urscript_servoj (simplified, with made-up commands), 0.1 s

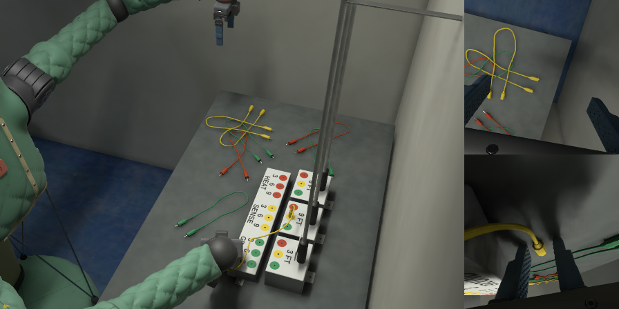R joints 93 31 -109 99 -50 41 119, 737 85 17, -19 68 -71, -96 -27 -1, 26. L joints -32 87 59 105 94 -116 14, 539 719 303, 0 0 -100, 0 100 0, 110. Torso joints 509. Base. Camera 1032 -835 1249, -21 71 -68, 95 30 1
right: servoj([1.6279, 0.5334, -1.8977, 1.7256, -0.8729, 0.7239, 2.0735])
right: rq_move(194)
left: servoj([-0.5566, 1.5140, 1.0211, 1.8327, 1.6428, -2.0254, 0.2368])
left: rq_move(0)
set_torso([0.509])
set_base([0.000, 0.000, 0.0000])

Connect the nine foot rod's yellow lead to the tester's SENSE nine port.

right: servoj([1.6277, 0.5328, -1.8970, 1.7237, -0.8716, 0.7261, 2.0729])
right: rq_move(250)
set_base([0.000, 0.000, 0.0004])
